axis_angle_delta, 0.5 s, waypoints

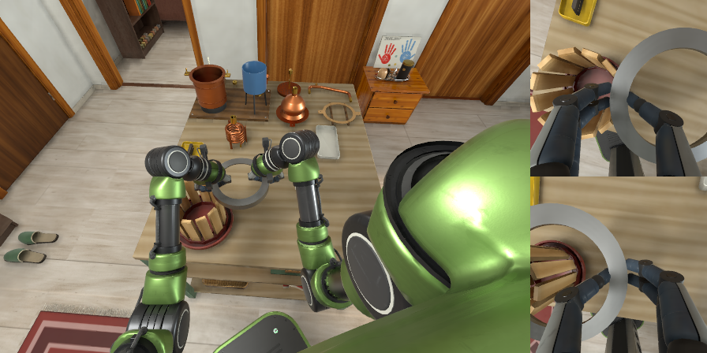R 486 -285 974, 31 -14 -94, -38 -93 1, 14, tips 0 -14 145, 12 16 146, -12 17 146. L 548 -134 976, 32 -12 -94, -38 -92 -1, 14, tips 0 15 145, 12 -16 146, -12 -16 146. Base. Head -32 53. Camera 97 -41 1594, 51 -32 -80, -53 -85 0

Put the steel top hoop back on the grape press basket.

right position: 6.4 12.1 0.1; rotation: 0.04 -0.02 1.00 17.4; gripper: 0.0; thumb: 0.0 1.1 -0.5; index: 0.0 -1.0 -0.4; middle: 0.0 -0.9 -0.3
left position: 1.6 13.3 0.1; rotation: -0.01 0.01 1.00 17.5; gripper: 0.0; thumb: 0.0 -1.3 -0.6; index: 0.0 1.1 -0.4; middle: 0.0 1.0 -0.3
base: 0.0 0.0 0.0
